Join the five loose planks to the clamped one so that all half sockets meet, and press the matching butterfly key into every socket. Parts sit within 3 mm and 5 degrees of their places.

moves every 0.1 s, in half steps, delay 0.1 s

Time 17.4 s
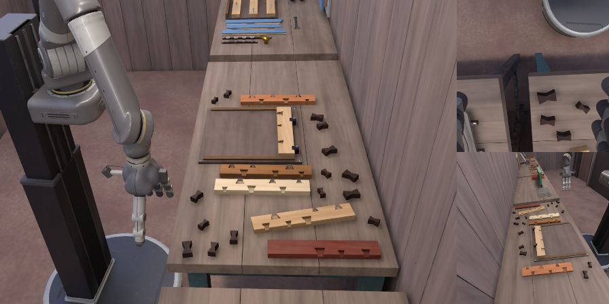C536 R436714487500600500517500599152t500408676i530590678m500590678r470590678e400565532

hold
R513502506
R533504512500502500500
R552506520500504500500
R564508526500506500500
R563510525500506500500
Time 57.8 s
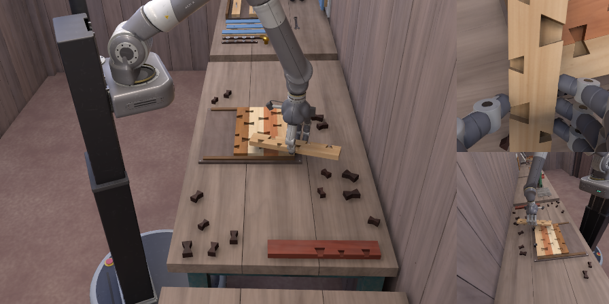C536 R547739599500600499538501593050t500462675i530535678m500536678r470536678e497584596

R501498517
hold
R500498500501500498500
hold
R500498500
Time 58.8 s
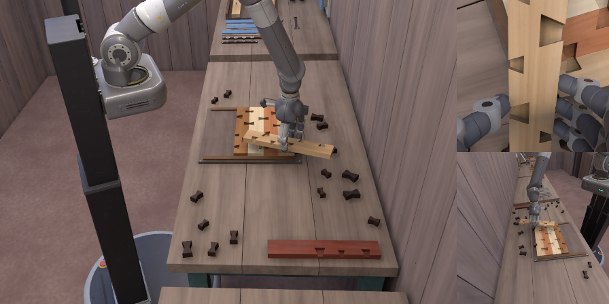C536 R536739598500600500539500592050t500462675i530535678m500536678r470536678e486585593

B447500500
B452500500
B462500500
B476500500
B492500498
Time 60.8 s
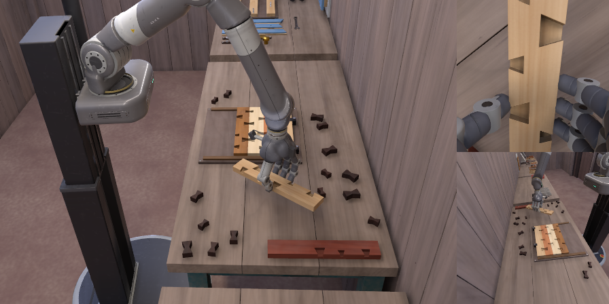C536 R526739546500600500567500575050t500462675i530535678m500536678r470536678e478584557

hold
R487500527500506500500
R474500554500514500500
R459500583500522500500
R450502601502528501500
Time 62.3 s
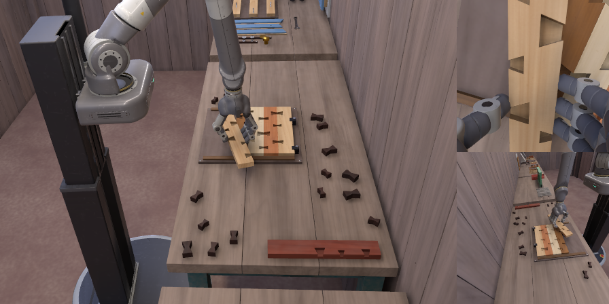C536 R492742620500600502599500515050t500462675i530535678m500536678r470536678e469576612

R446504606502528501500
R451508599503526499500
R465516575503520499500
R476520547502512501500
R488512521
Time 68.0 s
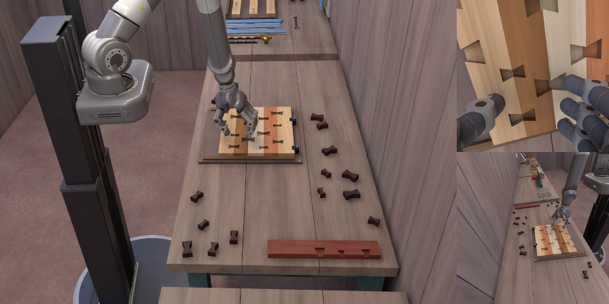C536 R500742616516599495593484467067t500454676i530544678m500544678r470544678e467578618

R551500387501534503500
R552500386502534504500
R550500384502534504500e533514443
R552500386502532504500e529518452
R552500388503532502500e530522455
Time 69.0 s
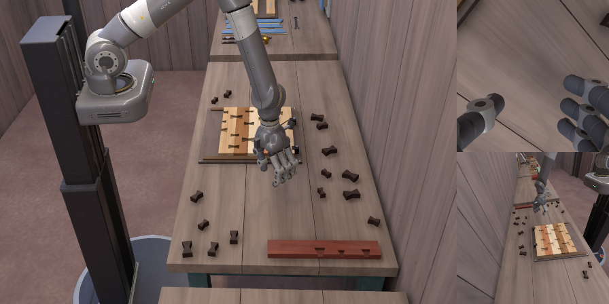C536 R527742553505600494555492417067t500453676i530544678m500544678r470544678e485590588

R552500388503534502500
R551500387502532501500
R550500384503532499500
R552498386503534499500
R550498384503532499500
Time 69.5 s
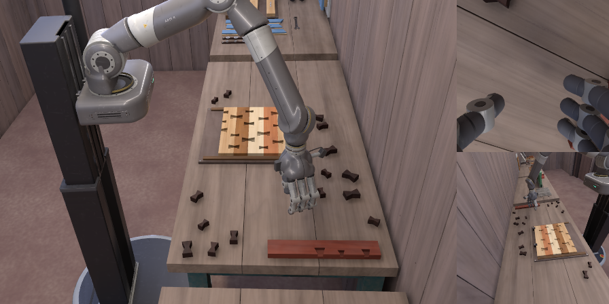C536 R541742521501600496526496403067t500453676i530544678m500544678r470544678e492605573

R550502389503532499500
R547506392504532498500
R544512402504528498500
R531522427501520498500
R520530458499512497500
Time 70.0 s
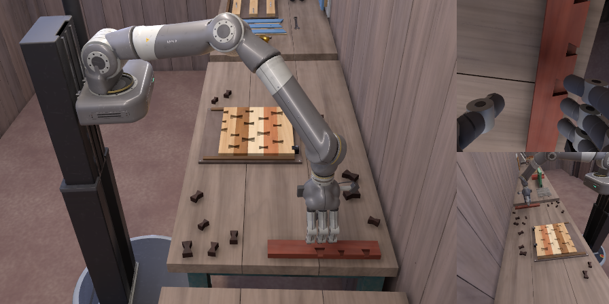C536 R553744492499600500497500400067t500453676i530544678m500544678r470544678e494627552

R511520483
hold
hold
hold
hold
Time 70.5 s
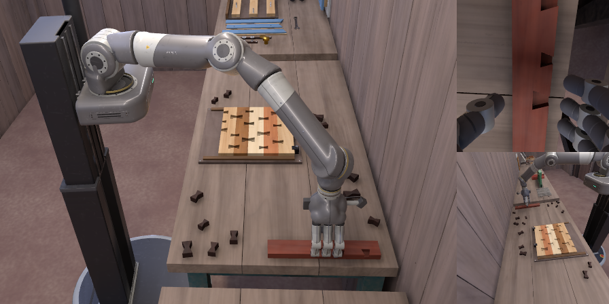C536 R555747488500600500494500400067t500453676i530544678m500544678r470544678e494631550

R502500501500500500500
R501508503
R501526503
R502536501
R502534501
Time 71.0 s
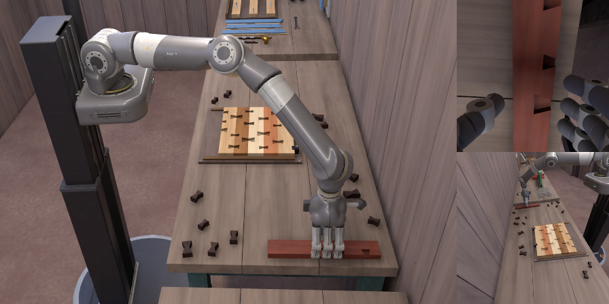C536 R555752489500600500494500400067t500453676i530544678m500544678r470544678e494635549

R500522500
hold
R500500500
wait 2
Rt500508500i500491500m500491500r500492500
R500500500t500512500i500488500m500488500r500488500
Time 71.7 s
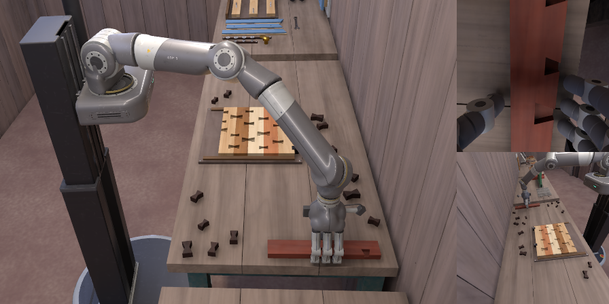C536 R555755489500600500494500400067t500453676i530544678m500544678r470544678e494637549

Rt500512500i500488500m500488500r500488500
Ri500499500m500499500r500494500
Rt500504498i500499499m500499499r500500499
Rt500512496i500495498m500495498r500496498
Rt500519494i500489497m500489497r500491497
Ri500490498
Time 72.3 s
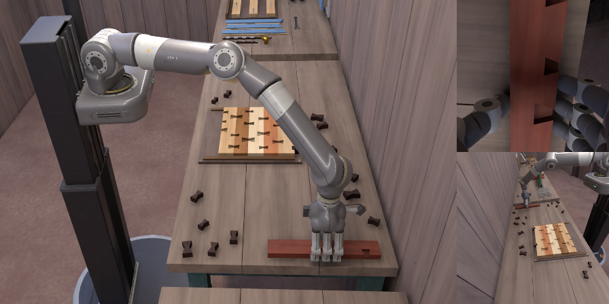C536 R555755489500600500494500400049t500463675i530535678m500535678r470536678e494637549

R498484503500498500500t500519495i500488498m500488498r500489498
R494460508
R485444526500492500500r500489498e504434534
R469444554500484500500e504414555
R455456578500478500500
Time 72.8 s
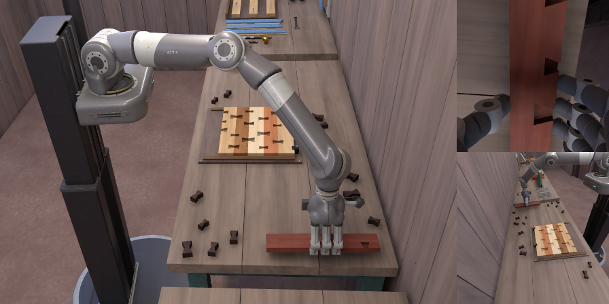C536 R553747493501600500498500400048t500463675i530535678m500535678r470535678e495623556

R445476598500472500500
R438492605502470501500
R437498607502470501500
R437500607501470503500
R438500608501470503500
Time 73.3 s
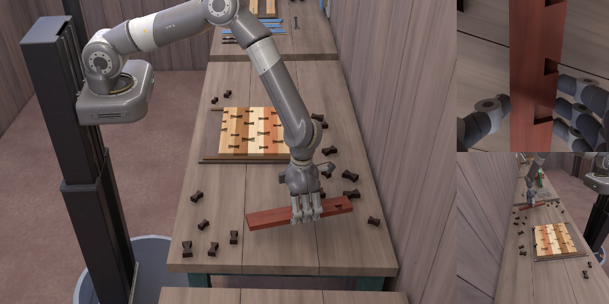C536 R538742520502600500525500403048t500463675i530535678m500535678r470535678e490600572

R438498608502468501500
R438498605502468501500
R437498607502470501500
R437500607500470500500
R438500605500470500500
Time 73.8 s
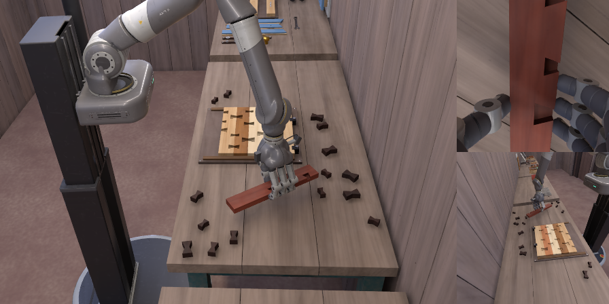C536 R521742550502600500552499415048t500463675i530535678m500535678r470535678e482586582

R438498605502470501500
R438498605502470501500
R438500608502470501500
R438500608502470501500
R439498606502470501500
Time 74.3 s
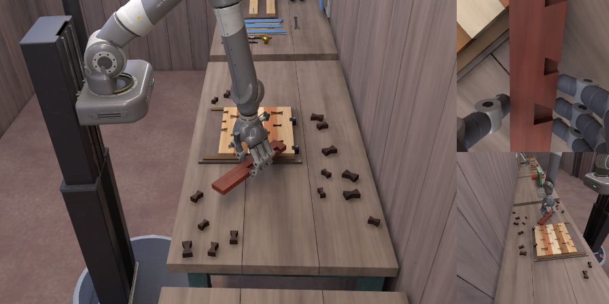C536 R504742580502600501575499434048t500463675i530535678m500535678r470535678e476578591

R438498605503470502500
R438498605502470501500
R438500605502468501500
R438500605502468501500
R438498605503470499500
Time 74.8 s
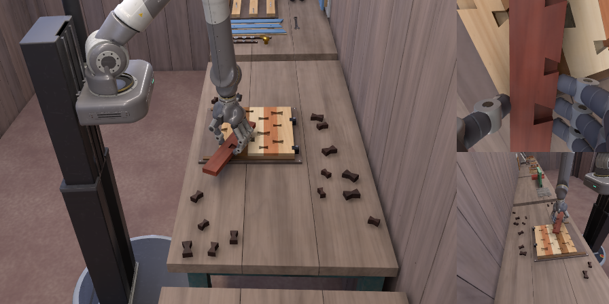C536 R487742609501600502591500459048t500463675i530535678m500535678r470535678e470575606

R437498607503470499500
R439500603502470501500
R441502600502472501500
R450508587502476501500
R465514561500482500500
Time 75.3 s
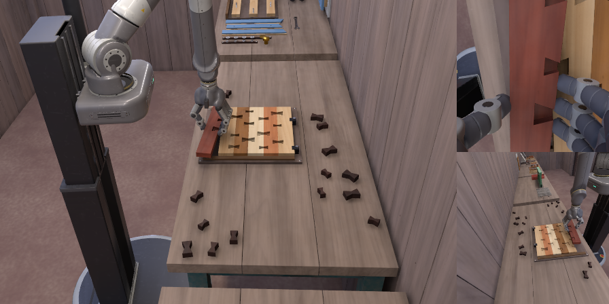C536 R470743638500600504599500486048t500463675i530535678m500535678r470535678e459576627

R478516536500490500500
R492508516502496501500
hold
hold
hold
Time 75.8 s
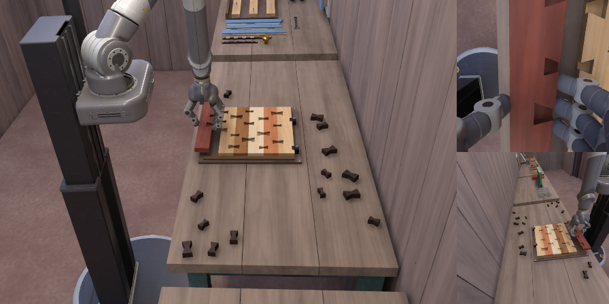C536 R467746644500600504600501493048t500463675i530535678m500535678r470535678e458579631

R500508500501500498500
R501514498501500496500
R501516498
R500514500
R499510494
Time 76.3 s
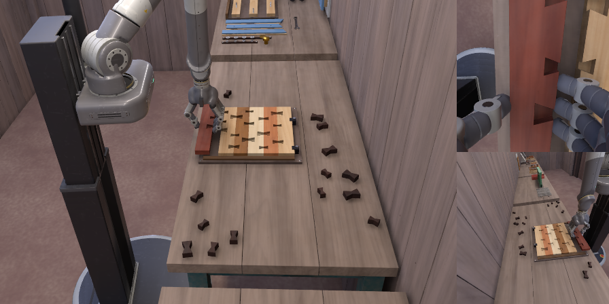C536 R467749644502600504600499493048t500463675i530535678m500535678r470535678e462582631

R499504490
R500504493499500502500
R499508497497500501500
R500510500496500499500
R500508500496500499500
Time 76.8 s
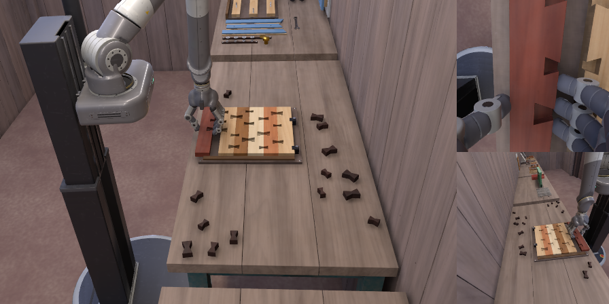C536 R467751644501600503600499493048t500463675i530535678m500535678r470535678e462584633

R500504500
R500500500
hold
hold
R500500500t500510498i500494499m500494499r500495499
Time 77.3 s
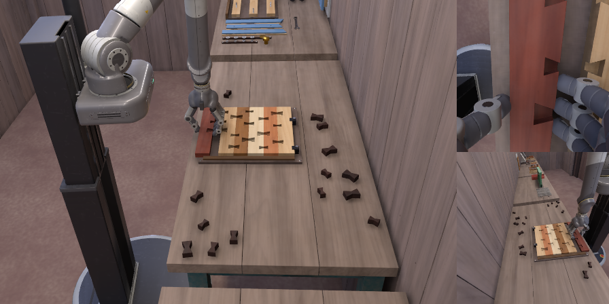C536 R467752644502600501600499493049t500462675i530535678m500535678r470535678e461584635

Rt500499500i500499500m500499500r500499500
Rt500498500i500502500m500502500r500502500
Rt500498500i500503500m500503500r500503500
Rt500497500i500504500m500504500r500504500
Rt500495500i500506500m500506500r500505500
Rt500495500
hold
Rr500502501
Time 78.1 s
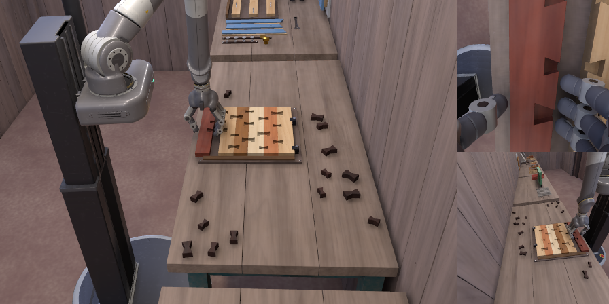C536 R467752644501600501600499493062t500456675i530542678m500542678r470541678e461584635

hold
R500496500499500494500r500501500
R497492501498500484500e486492510
R494488501497500476500e483492511
R494488498498500474500e477496516
R501492498498500482500e480498516
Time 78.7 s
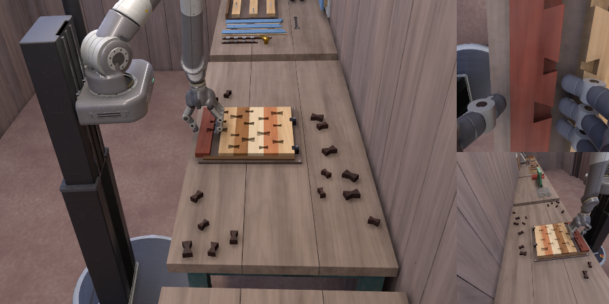C536 R466750644514599499599486493063t500455675i530542678m500542678r470542678e457583637

R513496499498500492500
R524500499
R530500498t500500501
R530500498
R527500496
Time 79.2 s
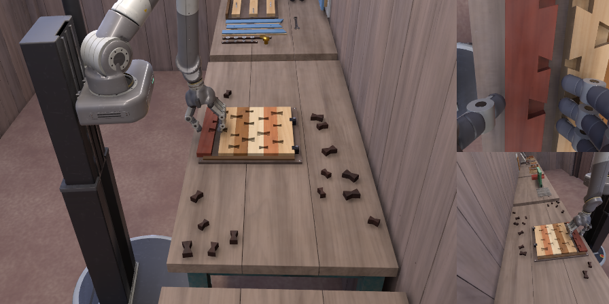C536 R471749644520598499598480493065t500454676i530542678m500542678r470542678e457583638

R523500498t500502500
R517500499
R510500499t500502500
Rt500502500
Rt500503500
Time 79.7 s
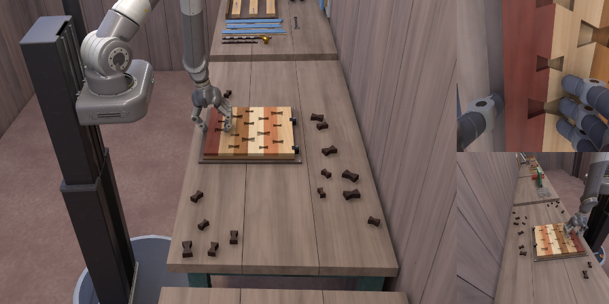C536 R476749643520598499598480493065t500454676i530542678m500542678r470542678e458583637

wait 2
R498484499500500507500t500503499
R496470499501500517500
R497460501502498526500t500503499
R500458500503498528500t500499500
R502472501501500520500
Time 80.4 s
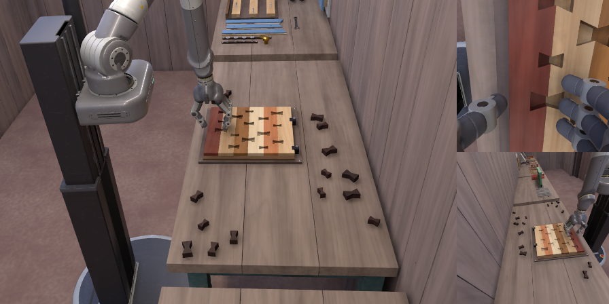C536 R475743643506600500600494494062t500457675i530542678m500542678r470542678e450576637

hold
hold
R500500500
Ri500501500r500501500
Rt500492503i500512502m500507502r500513502
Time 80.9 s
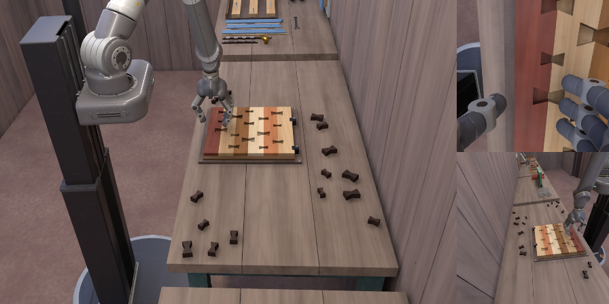C536 R475740643500600500600500493063t500456676i530542678m500542678r470542678e448576638

Rt500478505i500535501m500523504r500538501
Rt500462503i500562491m500538502r500557494
Rt500459498i500565480m500538498r500560484
Rt500473497i500548478m500528496r500546479
Ri500524485r500524485
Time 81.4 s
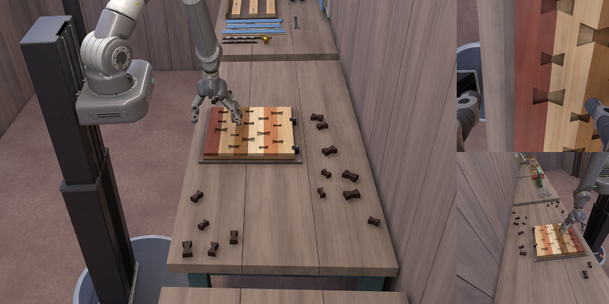C536 R475740643500600500600500493147t500414678i530613665m500585680r470611668e448576638

Rt500491497i500511492r500514489
Rt500495498
R504500498t500501499i500502498m500496500
R518500483500506500500t500512500m500487500
R537502469501512498500
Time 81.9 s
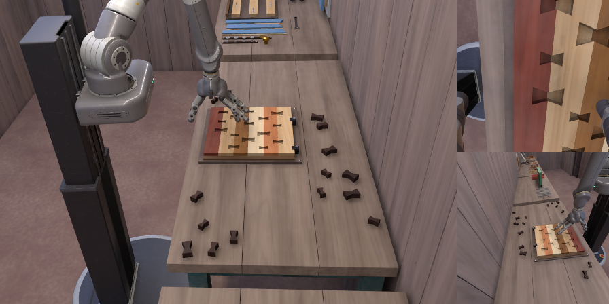C536 R477740642500600500600500492150t500412677i530624657m500585679r470625657e449576637

R555504453503518499500t500510499m500490499
R568504442503524499500t500508499m500490499
R576504435502526497500t500507499m500489499
R580504433502526497500t500506500m500488500e547512462
R580504430502526497500t500507499m500488500e545516465
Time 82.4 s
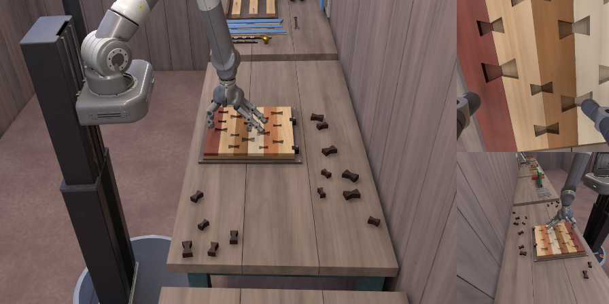C536 R495742626502600502595499470118t500426676i530624657m500567678r470625657e462579627

R581504432502526497500t500507500m500487501
R581504432502526497500t500508499m500488500
R579504432502526497500t500508500m500488500
R580504433502526497500t500509500m500488500
R581506432501526496500t500509500m500488500
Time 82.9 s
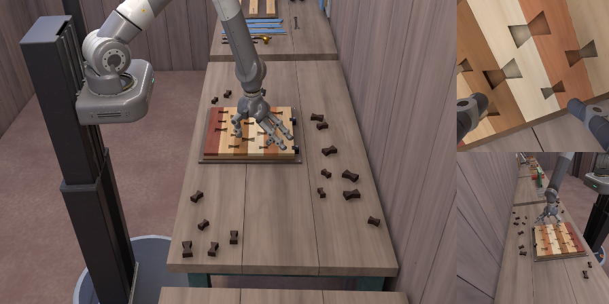C536 R517743607505600503585498447090t500436676i530624657m500549678r470625657e473585618

R581504432501528496500t500510500m500488500
R580504433501526496500t500510500m500488500
R580504433501526496500t500510500m500488500
R580504433501526496500t500510500m500488500
R580504433501526496500t500512500m500489500
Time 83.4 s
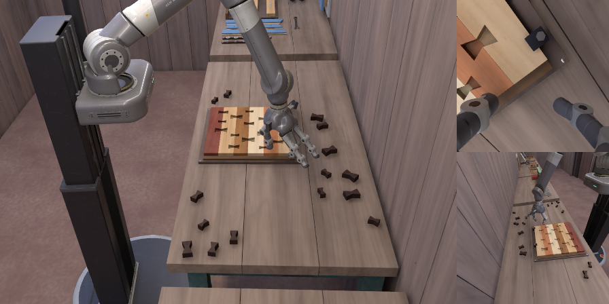C536 R539744588508600502569496427059t500449676i530624657m500532678r470625657e483595612

R579506432501526496500t500512500m500495500
R580506430501528496500t500512500m500496500
R580504433501526496500t500512500e530554479
R580504433499526494500t500512500m500498500e529556478
R580504433499526494500e529560471
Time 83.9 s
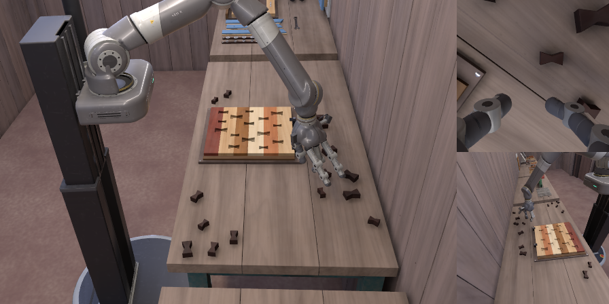C536 R561746569511599500548494412036t500465676i530624657m500525678r470625657e491609605

R581504432499526494500t500504499i500498502m500491498r500498502e528564466
R580504433499526494500t500503500i500501500m500499500r500500501e525566462
R575504437499526494500t500504499i500500501m500495499r500499501e523566458
R569504443499522494500t500510498i500494505m500491497r500496504e519564457
R557504454501518496500t500501500i500499500m500501500r500500499
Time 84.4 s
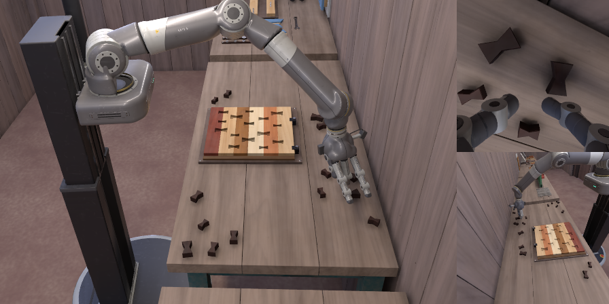C536 R582747551514599496525493403022t500473675i530623658m500519677r470622659e498628594

R542504465501514496500t500501501i500502498m500506501
R523500479i500505496
R506498494499502497500i500505496m500505501
Ri500505496r500501500
Ri500503497
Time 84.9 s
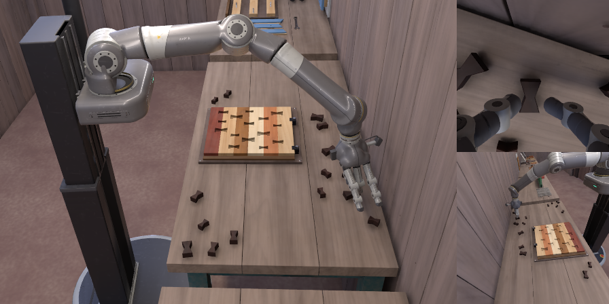C536 R588747546515599495518492402027t500474676i530623659m500524678r470625656e499634589

R502502501
R502516501r500499501
R499528502
R499532502
R502526501
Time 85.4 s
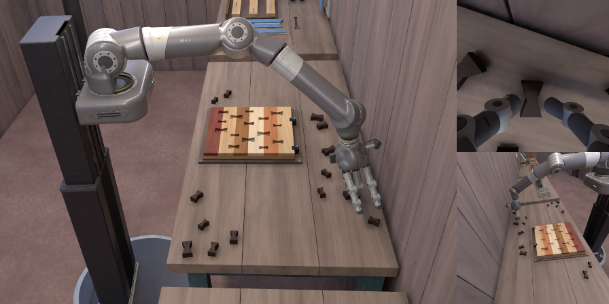C536 R588752546515599495519492402027t500474676i530625657m500524678r470625657e499638588

R500516500
hold
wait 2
Rt500505500m500496500
Rt500506500
Rm500496500
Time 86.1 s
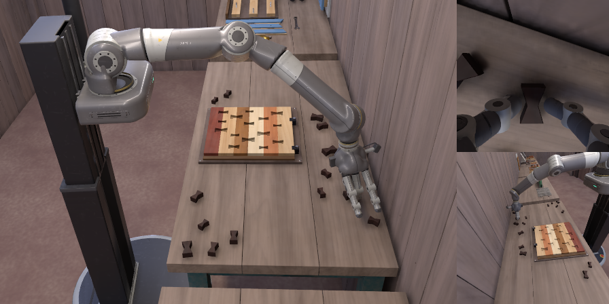C536 R588754546515599495519492402022t500477676i530625657m500522678r470625657e500639588

Rt500506500m500496500
Rt500506500m500496500
Rt500506500m500496500
Rt500501500m500499500
Rt500503498i500498502m500495498r500499501
Rt500506497i500493506m500489496r500496504
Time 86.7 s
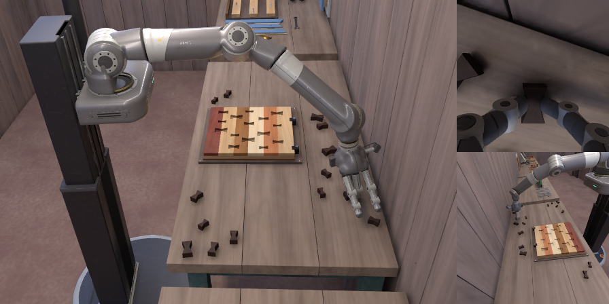C536 R588754546515599495519492402013t500482677i530625657m500519678r470625657e500639588

Rt500509496m500486494r500491507
R499496502t500508497i500492506m500487495r500491507
R495474504t500508497i500492506r500492506
R487452513i500492506r500492506
R462444535500504500500i500492505r500492505
